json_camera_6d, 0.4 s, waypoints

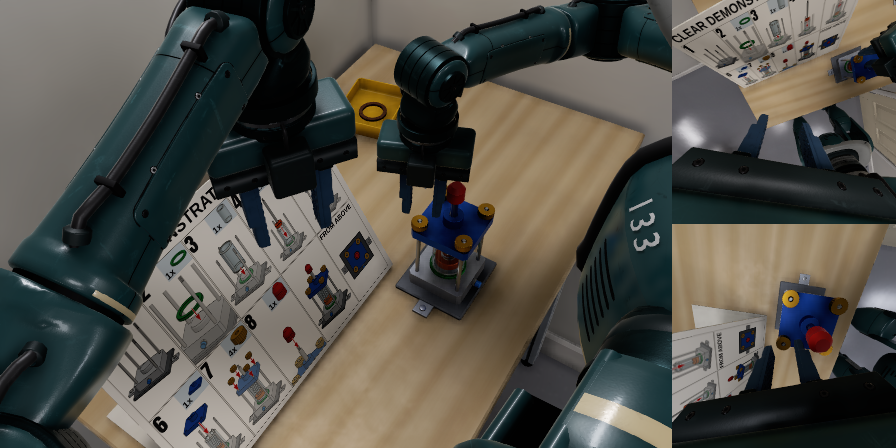R 113 -26 830, 6 65 76, 97 14 -20, 28. L -38 -3 541, 6 64 77, 94 -30 18, 44. Base. Camera 794, -6 -65 -76
{"right": {"position": [0.113, -0.026, 0.830], "rotation": [0.232, -0.748, 0.622, 0.971, 0.139, -0.195], "gripper": 0.028}, "left": {"position": [-0.038, -0.003, 0.541], "rotation": [-0.344, -0.707, 0.619, 0.937, -0.302, 0.176], "gripper": 0.044}, "base": [0.000, 0.000, 0.000]}

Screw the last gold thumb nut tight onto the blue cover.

{"right": {"position": [0.123, -0.045, 0.845], "rotation": [-0.506, -0.635, 0.583, 0.860, -0.420, 0.289], "gripper": 0.013}, "left": {"position": [-0.038, -0.003, 0.541], "rotation": [-0.344, -0.707, 0.618, 0.937, -0.302, 0.176], "gripper": 0.044}, "base": [0.000, 0.000, 0.000]}
